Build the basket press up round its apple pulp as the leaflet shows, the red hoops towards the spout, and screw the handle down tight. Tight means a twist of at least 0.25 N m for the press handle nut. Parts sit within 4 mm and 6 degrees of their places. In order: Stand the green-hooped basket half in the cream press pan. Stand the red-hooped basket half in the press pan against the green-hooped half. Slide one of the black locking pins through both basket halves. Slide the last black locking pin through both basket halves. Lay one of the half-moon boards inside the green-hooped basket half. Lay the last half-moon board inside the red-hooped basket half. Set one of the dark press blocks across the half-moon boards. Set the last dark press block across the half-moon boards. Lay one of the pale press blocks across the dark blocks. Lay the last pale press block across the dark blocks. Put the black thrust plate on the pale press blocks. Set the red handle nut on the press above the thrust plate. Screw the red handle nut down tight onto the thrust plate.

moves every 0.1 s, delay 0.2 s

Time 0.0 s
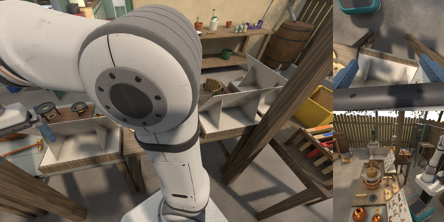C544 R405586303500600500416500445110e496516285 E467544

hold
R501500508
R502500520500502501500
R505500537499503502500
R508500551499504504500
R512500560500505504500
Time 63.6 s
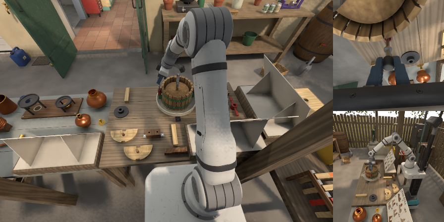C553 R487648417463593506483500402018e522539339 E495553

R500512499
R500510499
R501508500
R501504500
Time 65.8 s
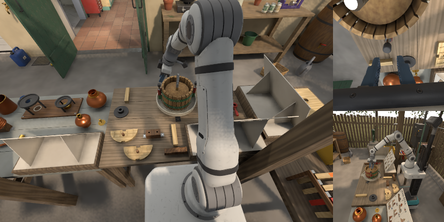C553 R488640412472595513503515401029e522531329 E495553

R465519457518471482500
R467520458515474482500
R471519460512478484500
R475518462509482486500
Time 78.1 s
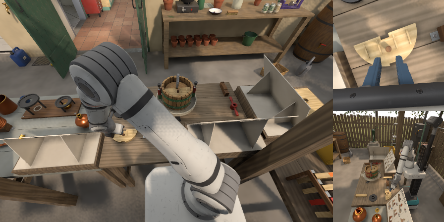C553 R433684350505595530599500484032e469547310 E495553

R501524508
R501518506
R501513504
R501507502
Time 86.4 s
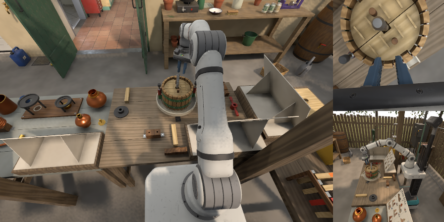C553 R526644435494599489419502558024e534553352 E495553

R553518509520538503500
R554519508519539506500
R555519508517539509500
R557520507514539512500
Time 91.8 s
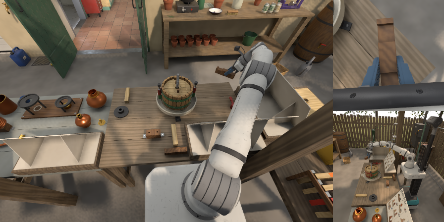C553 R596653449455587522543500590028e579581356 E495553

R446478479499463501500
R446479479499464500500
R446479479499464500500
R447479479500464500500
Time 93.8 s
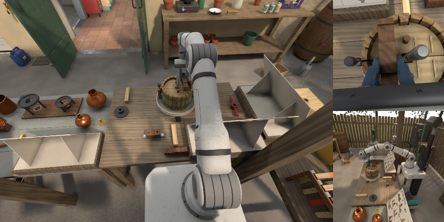C553 R526651422505586450400500491028e530571363 E495553

hold
hold
R500505500
R500510500501500500500
R500512500
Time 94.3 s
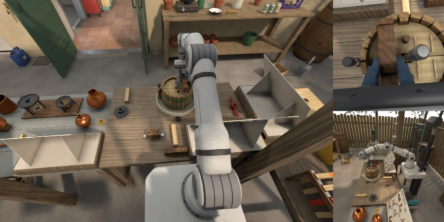C553 R526651422504586450400500491028e530571363 E495553

R500509500
R500508500
R500507500
R500504500
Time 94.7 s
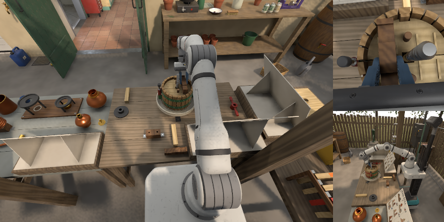C553 R526656422504587451400500491028e529573364 E495553

hold
hold
R500502500501500500510
hold
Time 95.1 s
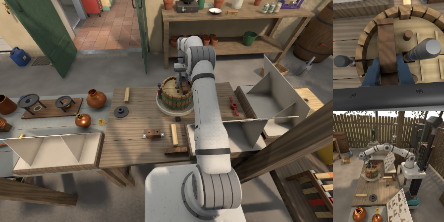C553 R526657422504586450400500491028e529574364 E495553

hold
hold
R500493503
R499484508
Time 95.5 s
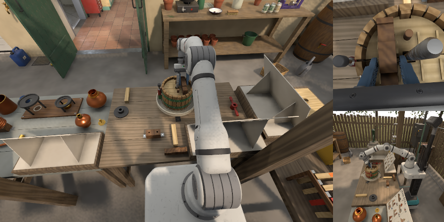C553 R526658422504587450400500491038e529574364 E495553

R499476513
R499472515500499500500
R499466513500497501500
R499459508501495502500
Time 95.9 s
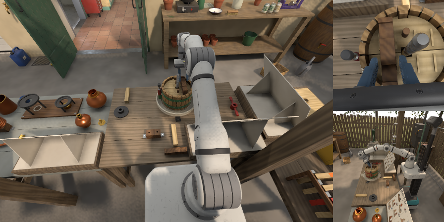C553 R525649427505587451400500491038e529576365 E495553

R499450502503492502500
R498440498504488502500
R496435493504485502500
R493435488505483502500
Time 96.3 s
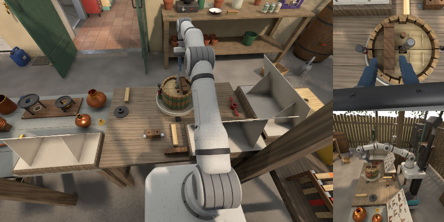C553 R525629429507589455402498479038e528571363 E495553

R487442479505481501500
R481452469505479498500
R475470460505479496500
R471489454505481495500
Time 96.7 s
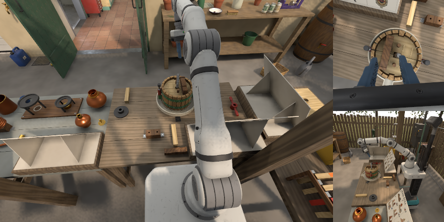C553 R520605421518592465411499454038e524550349 E495553

R470505450504483494500
R470515448503484494500
R472520446502485495500
R476521444501486496500
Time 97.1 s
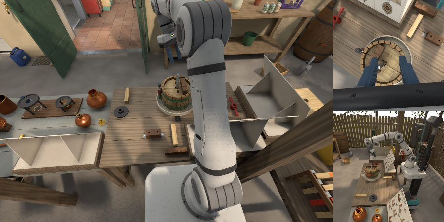C553 R508605400533592477427510433038e517530327 E495553

R480521441500486498500
R483521440499486500500
R488521439498487502500
R492521438497487504500
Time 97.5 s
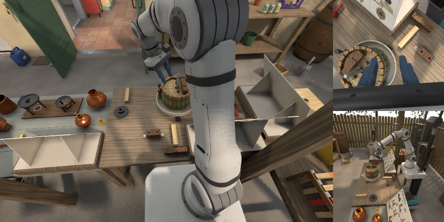C553 R499614376540591486443513419038e515521309 E495553

R495524438496487505500
R497527439496487506500
R498535444496487506500
R499543452496486505500
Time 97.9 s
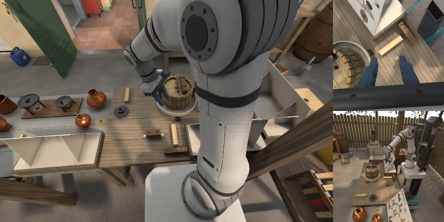C553 R497624350537592490459507409038e519515294 E495553

R500552462497484503500
R500558471498484502500
R500562478498485501500
R500564484499485500500
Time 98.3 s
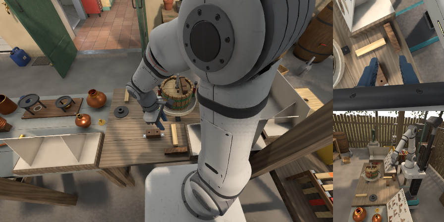C553 R497645333535594494480502402038e515516294 E495553

R500564489499485499500
R500562493499487499500
R500552496499489499500
R500538499500492499500
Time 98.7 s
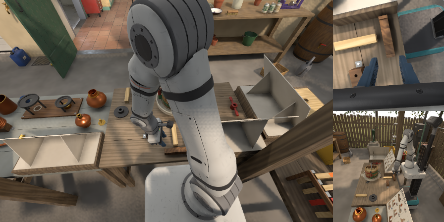C553 R498671328537593500501500400038e496527309 E495553

R500522500500495500500
R500509500500498500500
hold
hold
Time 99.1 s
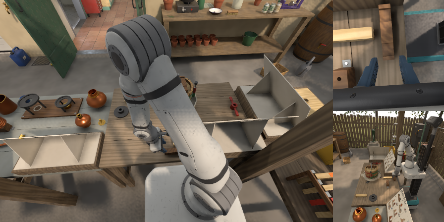C553 R498682327538593502509499400038e487535316 E495553

hold
R501500500
R503505500500500500508
R506514500
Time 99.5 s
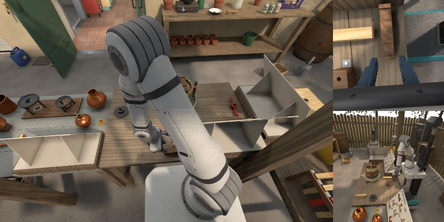C553 R498682327538593503509499400038e487536316 E495553

R508522501
R510526502501500500500
R510526501
R509523500
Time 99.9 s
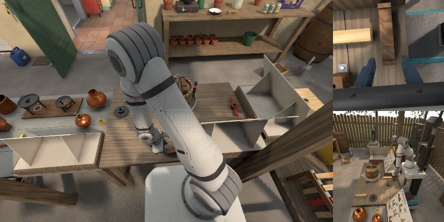C553 R501690328538593503509499400046e483543323 E495553

R507519501
R506514501
R504509500
hold
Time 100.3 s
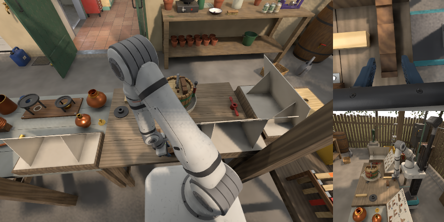C553 R504699328538593503509500400046e480551329 E495553

hold
R500500500
hold
hold
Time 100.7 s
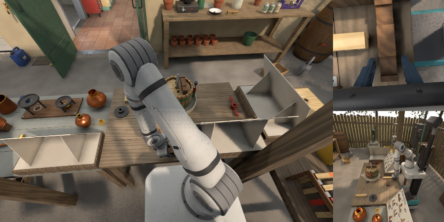C553 R505700328538593503509500400046e479552330 E495553

R500499500500500500460
R500499500500500500460
R501500500500500500460
R501500500500500500463
hold
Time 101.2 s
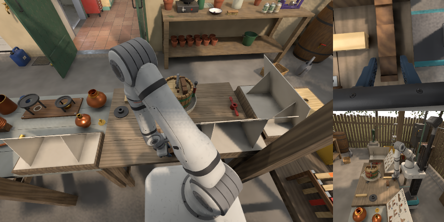C553 R505700328538593503509500400032e479552330 E495553

R500500500
R500494500
R500484500
R500474500500499500500
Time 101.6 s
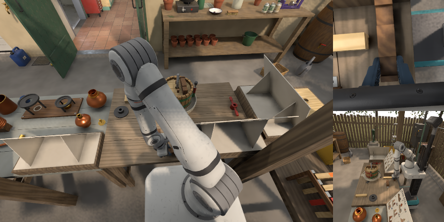C553 R505699328538593503509500400027e480551330 E495553

R500470500500496500500
R497470504500493500500
R493471511500491500500
R486471521500488500500
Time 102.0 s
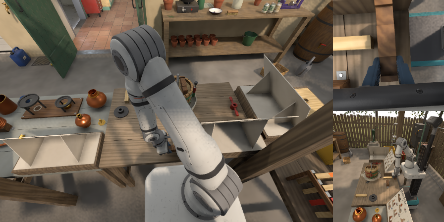C553 R504688329537593505514500401027e487540322 E495553

R479470531500485499500
R473469537500482499500
R471469539500482500500
R472470540500482500500
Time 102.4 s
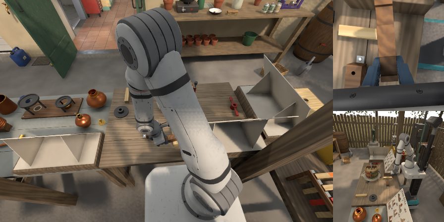C553 R496675340535593513534500406027e494531314 E495553

R473470542500482500500
R476469544500481500500
R482468545501480500500
R490467545501480500500
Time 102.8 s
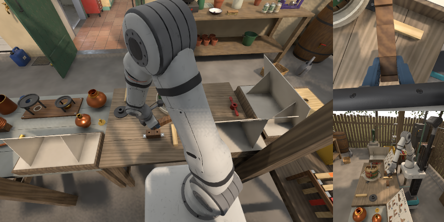C553 R485663357530593521558499418027e499527311 E495553

R497466546501480500500
R505466545500480499500
R513467544500480499500
R520468542501480500500
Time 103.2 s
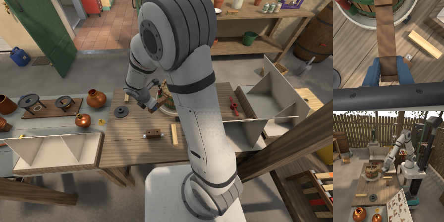C553 R483649377523593529579499438027e506524311 E495553

R526469540501481500500
R530472538501481500500
R531476538500480500500
R530483537500478499500
